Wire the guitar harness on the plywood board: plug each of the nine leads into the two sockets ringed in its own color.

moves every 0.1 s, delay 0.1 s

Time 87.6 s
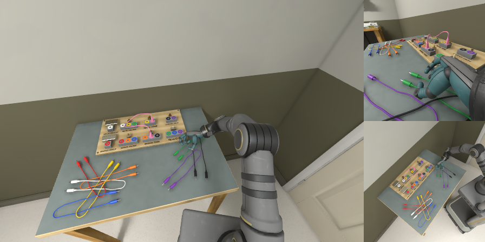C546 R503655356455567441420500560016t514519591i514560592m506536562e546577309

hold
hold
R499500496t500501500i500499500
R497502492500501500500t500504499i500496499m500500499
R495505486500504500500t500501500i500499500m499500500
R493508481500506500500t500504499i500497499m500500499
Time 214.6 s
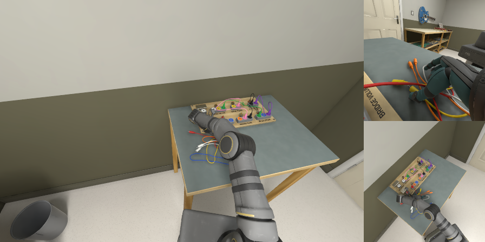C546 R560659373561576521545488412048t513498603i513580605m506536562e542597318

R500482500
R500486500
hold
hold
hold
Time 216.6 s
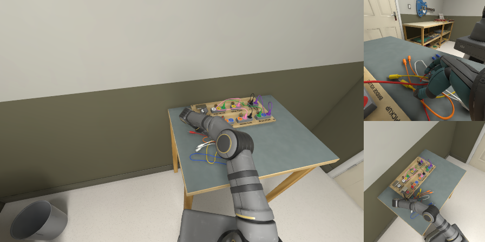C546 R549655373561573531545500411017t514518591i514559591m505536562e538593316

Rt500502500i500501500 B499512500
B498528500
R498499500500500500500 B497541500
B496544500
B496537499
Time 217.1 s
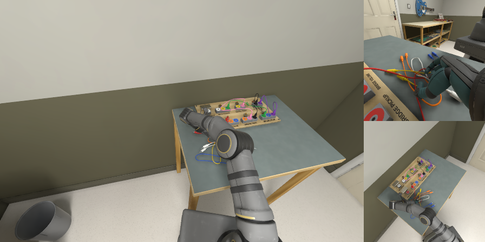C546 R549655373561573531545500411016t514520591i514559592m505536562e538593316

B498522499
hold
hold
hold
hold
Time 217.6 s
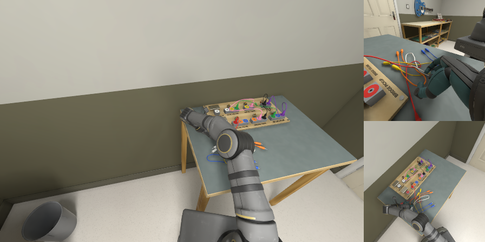C546 R549655373561573531545500411015t514520591i514559592m505536562e539593316

hold
hold
hold
R502493500
R505485500500501500500
R511471501500503500500
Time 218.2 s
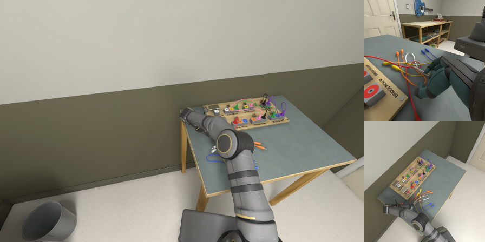C546 R549655373561573531545500411015t514520591i514559592m505536562e539592316

R519463502500506500500e503484493
R532474503500509500500e506493498
R541495504500511500500
R539517504500510500500
R530530503500508500500
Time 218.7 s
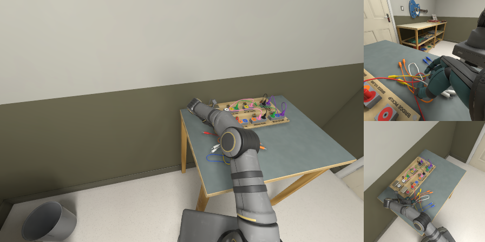C546 R559645374564573525536500407015t514520591i514559592m505536562e541589315

R518529502
R510521502500502500500
R505511501
hold
hold
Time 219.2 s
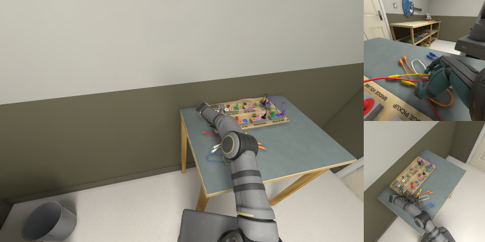C546 R567655375565573520529500404015t514520591i514559592m505536562e544597318

hold
R505501502t500502500i500497500
R511504504t500502499i500498499
R520509507t500502500i500498500
R525513509t500502499i500498499
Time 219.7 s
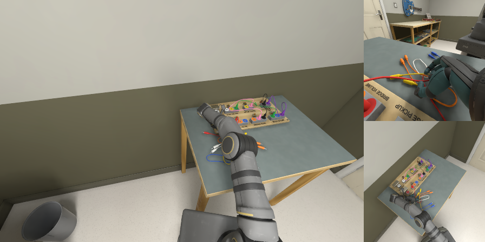C546 R570656375565573520529500404013t514521590i514557591m505536562e544598318

R524517509t501504499i501496499m500500498
R518518507t500499500i500499500m500501500
R510515504t500499501i500501501
R505511502m500500501
hold
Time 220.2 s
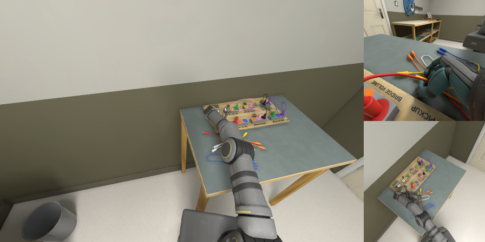C546 R577663378565573520529500404012t514522590i514556591m505537562e545607319

Rm500500501
hold
hold
Rt500501500
Rt500505500i500495500
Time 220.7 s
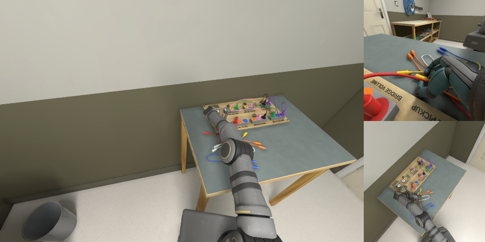C546 R578664379565573520529500404012t514522591i515557592m505537562e545609320

hold
hold
Ri501495500
Ri501495500
Rt500497500i501495500
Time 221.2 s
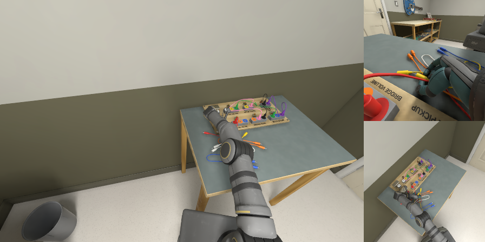C546 R578664379565573520529499404005t514527591i515552592m505537562e545609320

Ri500494499
Ri500494499
Ri500494499
Ri501495499
Ri501495499
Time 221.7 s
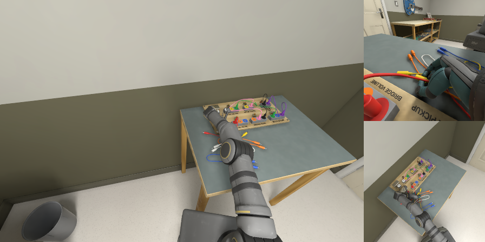C546 R578664379565573520529499404005t514523591i515546592m505537562e545609320

Rt501504498i501497498m500500499
Rt501509497i501493496m500500498
Rt501513494i502490493m500500497
Rt501512495i502489493
Rt501512495m500500497
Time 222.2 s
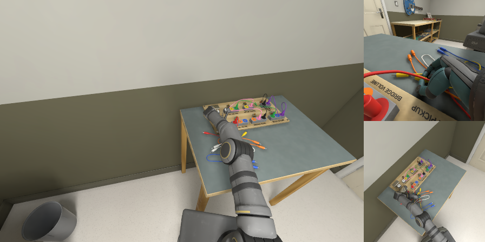C546 R578664379565573520529499404003t515525591i516545592m505537561e545609320

R501500501
R501498501t501512494m500500497
R500493501
R500488501
R500483500t502512494i502488492m500500498
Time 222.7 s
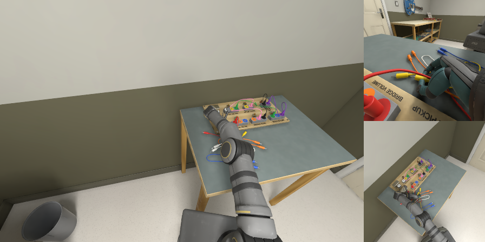C546 R578662379565573520530500404002t514526591i516545592m505537557e545608319

R501479500
R501481500
Rm500500498
hold
R500499499
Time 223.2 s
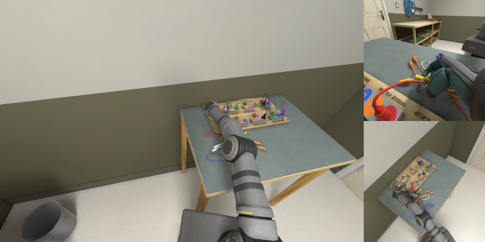C546 R578656379565573520530500404003t514526591i516545592m505537555e546603319

Rm500501498
hold
hold
hold
R501503499
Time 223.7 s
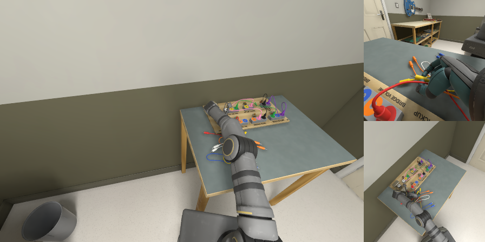C546 R578656379565573520530500404003t514526591i516545592m505538553e546603319

R501508498
R501515497
R501519496
R501518497
R501513498
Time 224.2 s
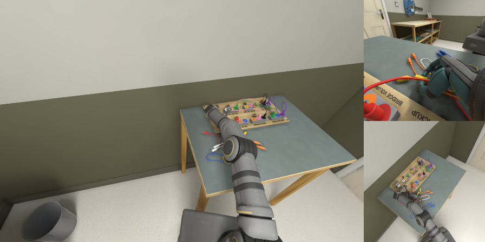C546 R578660378565573520530500404003t514526591i516545592m505538553e546604319

R501507499
R501503499
hold
hold
hold
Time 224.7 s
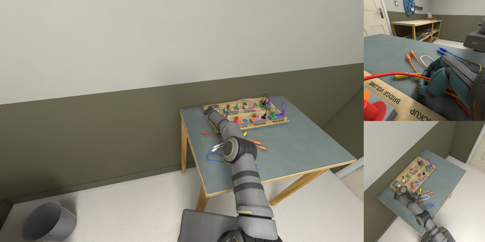C546 R578663377565573520530500404003t515526591i516545592m505538553e546606319

hold
Rt501512495
Rt500505499i501497497m500499502
Rt498494501i498513499m500498506
Rt498487500i497522499m500497508
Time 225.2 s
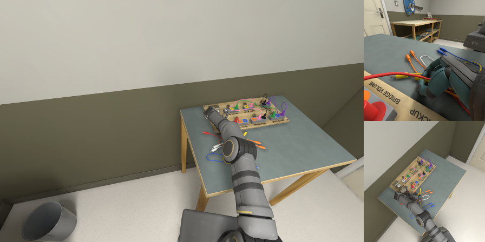C546 R578663377565573520530500404003t514526591i516545592m505538553e546606319

Rt498484500i496524499m500499507
Ri497519498m500501507
Rt498493499i498513498m500502505
Rt499494499m500502504
Rt500495499
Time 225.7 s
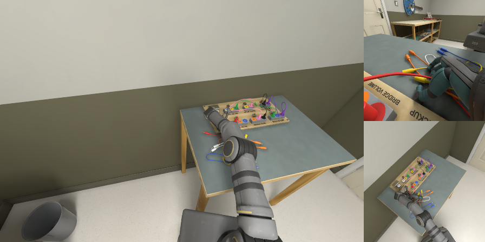C546 R578663377565573520529500404030t512513591i512573590m505537564e546606319

Rt501495499i500501500
R499498501t501495499i500498501
R498488501t501494499i500497501m500500499
R496477502i500496501m500499498
R492465500i500495501
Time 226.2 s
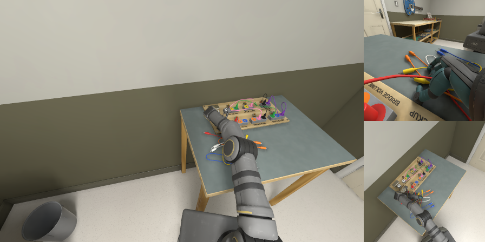C546 R578663377565573520530500404031t512512591i512573590m505538565e546605319

R488462498t500501499m500499498
R489468496t500503499
R491478496i500499500
hold
R499495499
